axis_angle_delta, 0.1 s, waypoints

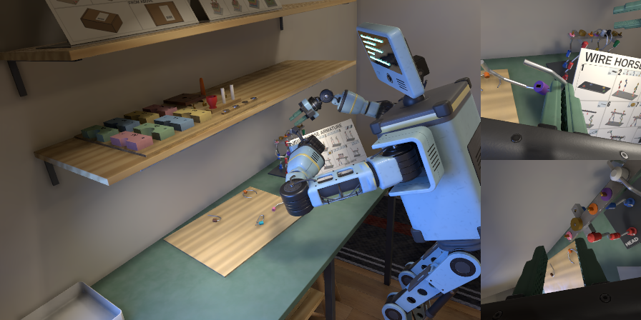R 740 -250 297, 67 48 -57, -23 -59 -77, 36. L 565 37 280, 75 -55 -37, -56 -82 10, 3. Base. Camera -247 1324 916, 61 -69 -40, -78 -62 -12

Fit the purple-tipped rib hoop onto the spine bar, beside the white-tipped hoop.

right position: -4.2 0.5 2.0; rotation: 0.96 0.27 -0.06 17.7
left position: -1.4 -6.2 3.0; rotation: -0.92 -0.01 0.40 17.7; gripper: 0.0
base: 0.0 0.0 0.0
